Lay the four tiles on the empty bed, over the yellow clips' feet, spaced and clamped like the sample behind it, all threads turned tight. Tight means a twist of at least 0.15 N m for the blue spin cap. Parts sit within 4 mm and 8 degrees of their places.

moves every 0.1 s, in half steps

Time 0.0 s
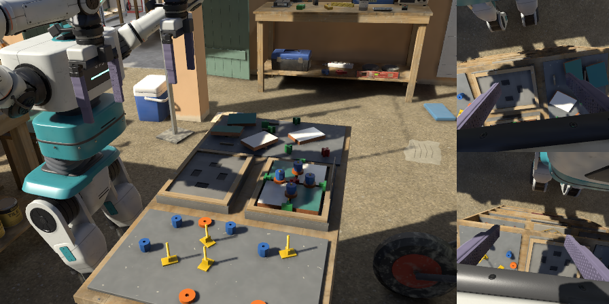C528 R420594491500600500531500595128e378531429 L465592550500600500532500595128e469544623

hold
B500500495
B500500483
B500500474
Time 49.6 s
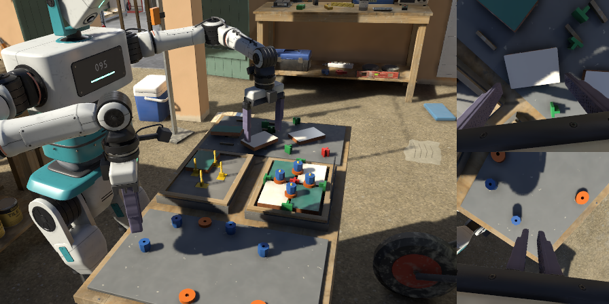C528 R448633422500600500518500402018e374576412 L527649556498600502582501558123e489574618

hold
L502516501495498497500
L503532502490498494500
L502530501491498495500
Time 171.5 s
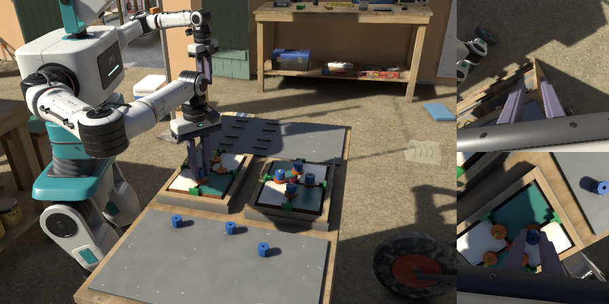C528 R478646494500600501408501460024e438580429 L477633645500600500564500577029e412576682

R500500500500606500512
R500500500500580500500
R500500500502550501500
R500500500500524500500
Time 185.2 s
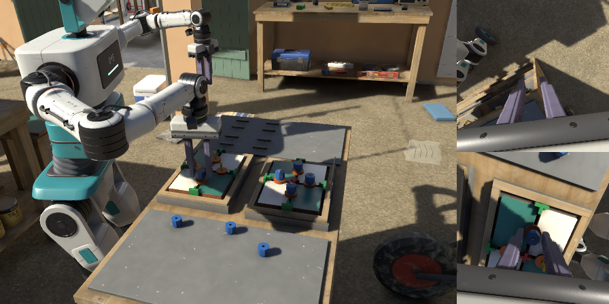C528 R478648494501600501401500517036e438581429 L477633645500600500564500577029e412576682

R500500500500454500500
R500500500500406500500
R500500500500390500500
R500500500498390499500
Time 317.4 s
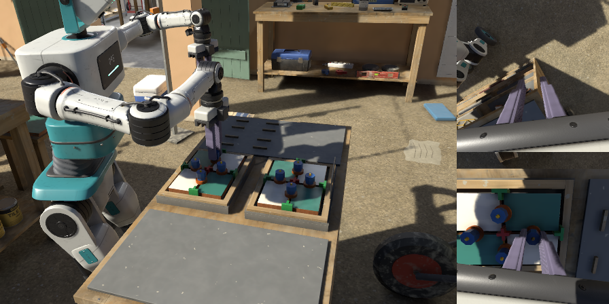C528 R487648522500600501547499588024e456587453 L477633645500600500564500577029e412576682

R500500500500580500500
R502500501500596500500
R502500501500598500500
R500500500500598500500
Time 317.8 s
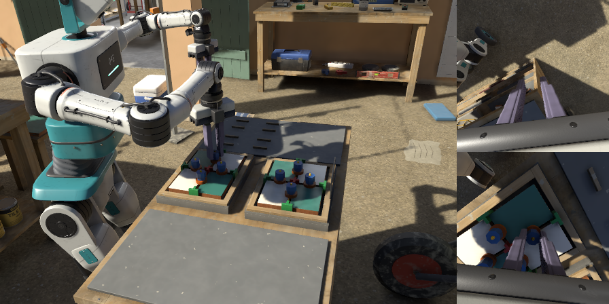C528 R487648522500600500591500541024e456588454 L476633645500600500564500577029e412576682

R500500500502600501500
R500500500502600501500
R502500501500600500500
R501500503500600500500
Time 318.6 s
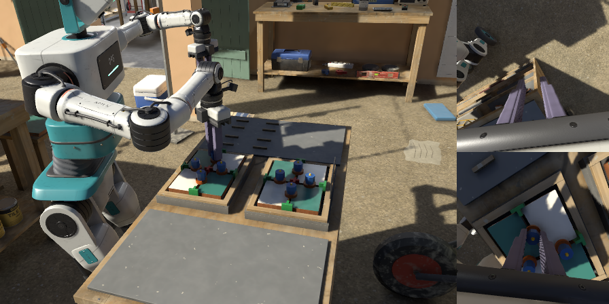C528 R487649522500600501547501412024e456590454 L476633645500600500564500577029e412576682

R501500503500600500500
R502500501502598501500e498504496
R502500501502598501500
R502500501502600501500
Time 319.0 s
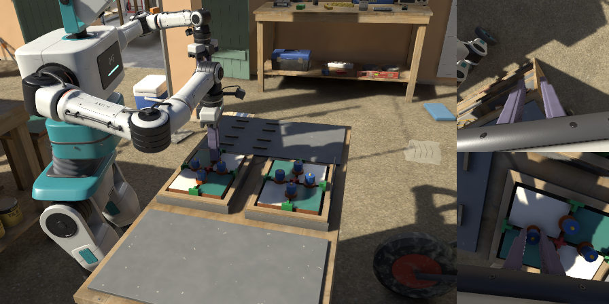C528 R487649522500600500475500403024e456591454 L476633645500600500564500577029e412576682

R502502501503596499500
R502500501503574499500
R502500501502550501500
R502500501502540501500
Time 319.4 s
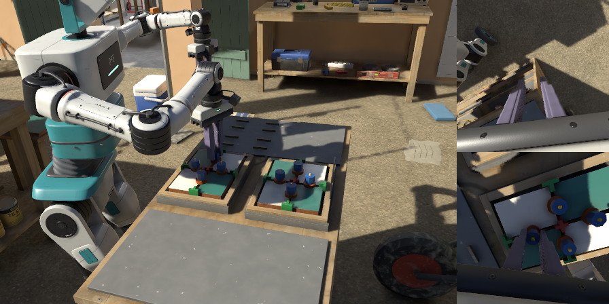C528 R487649522500600500427500432024e456593455 L476633645500600500564500577029e412576682

R500500500502536501500
R500500500502522501500
hold
hold
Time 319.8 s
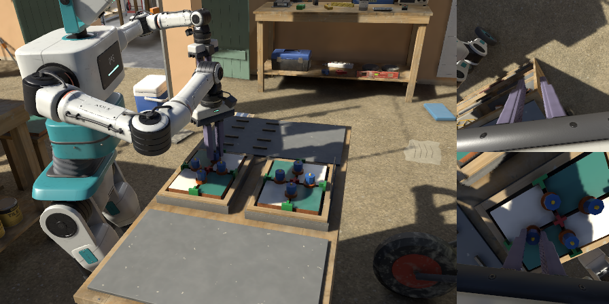C528 R487649522500600500417500444024e456593455 L476633645500600500564500577029e412576682

R500500500502502501512
hold
hold
hold
hold
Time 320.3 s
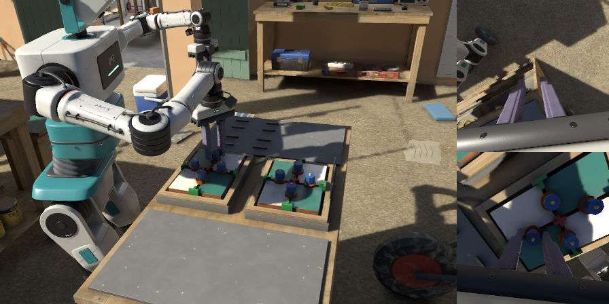C528 R487649522500600501417500445036e456593455 L477633645500600500564500577029e412576682

hold
R500498500
R500476500
R499450497e503468495
R490428485e499438481
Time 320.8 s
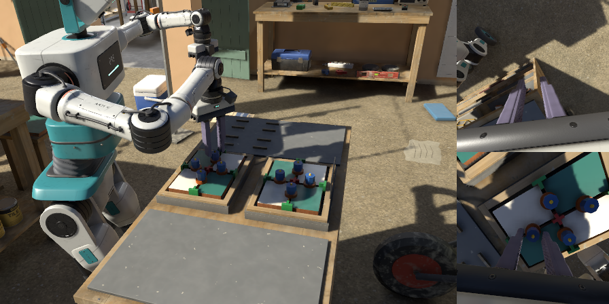C528 R487643522500600501417501445036e456590454 L477633645500600500564500577029e412576682

R477416468498498499500e491416464
R462420446498496499500e473422447
R450434427500494500500e454436429
R441450415501494503500
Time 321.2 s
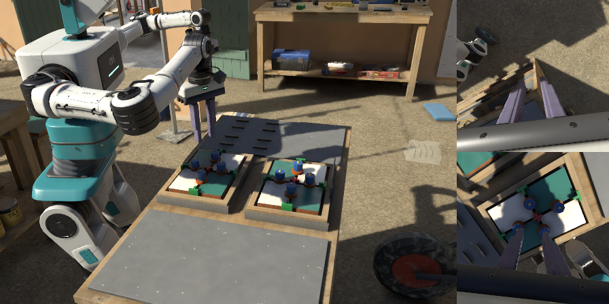C528 R480627511501600501418501442036e450574443 L477633645500600500564500577029e412576682

R437462410499494502500
R436472407499492502500
R435478406499492502500
R436486404499492502500
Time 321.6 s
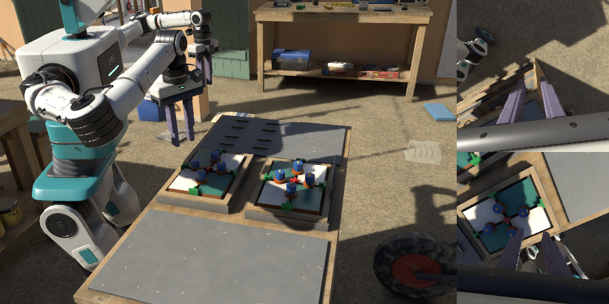C528 R466620491501600501421502438036e434572425 L477633645500600500564500577029e412576682

R437492405498492503500
R443498416498494503500
R451502430499496502500
R463504448497496501500
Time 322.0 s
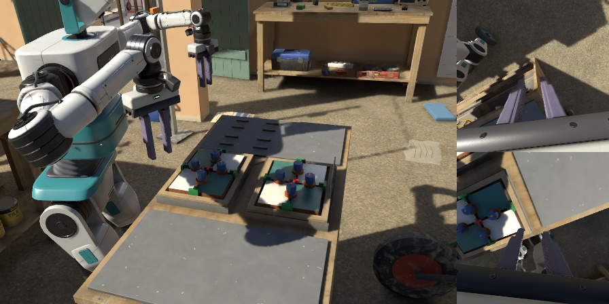C528 R453619473500600501424501435036e413575414 L477633645500600500564500577029e412576682

R478506466
R490506485499498502500
hold
R500500500
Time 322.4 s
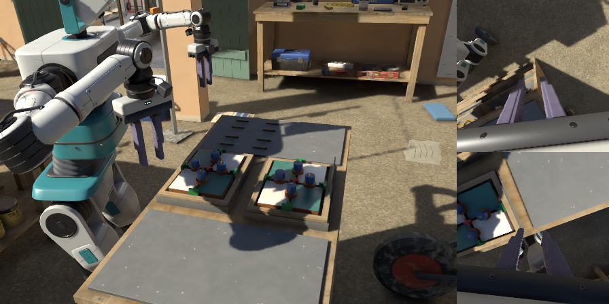C528 R450620469500600500425500434036e407576412 L477633645500600500564500577029e412576682

hold
hold
hold
hold
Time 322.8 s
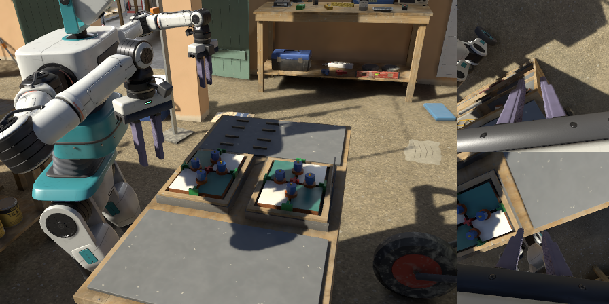C528 R450620469500600500425500434036e407575412 L477633645500600500564500577029e412576682

hold
hold
hold
hold
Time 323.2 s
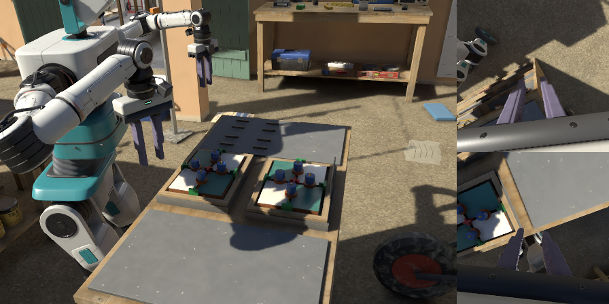C528 R450620469500600500425500434036e407575412 L477633645500600500564500577029e412576682

done
